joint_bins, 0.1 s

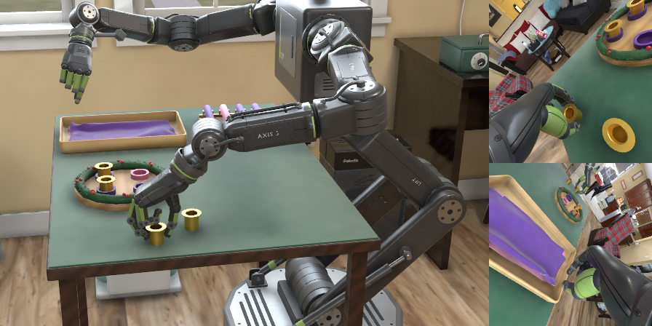R joints 70 28 -48 58 88 -82 -75, 622 -177 100, 24 1 -97, -1 100 0, 5, tips 15 32 124, 16 61 125, 6 44 74, -10 40 66, -22 39 60. L joints 45 82 -55 90 88 -44 -6, 481 487 25, -1 1 -100, -98 19 1, 26, tips 15 -26 124, 24 -67 125, 6 -67 125, -10 -40 66, -21 -39 60. Torso joints 306. Base. Camera 594 1853 720, -19 -91 -38, -98 20 1

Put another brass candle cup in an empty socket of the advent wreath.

128 128 128 128 128 128 128 14 128 128 128 128 128 128 128 128 128 128 128 128 128 128 128 128 128 128 128 128 128 128 16 129 116 122 127 134 125 128 134 125 128 128 127 128 128 127 128 128 128 128
